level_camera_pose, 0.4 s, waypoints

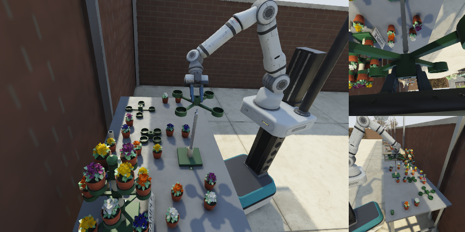R 137 403 758, 6 65 -76, 100 0 8, 32. Base. Camera 1506, 4 55 83, 100 -7 0
R534601439506565424600500508032 B500500500

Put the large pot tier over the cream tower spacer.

R535599430506565424600500508000
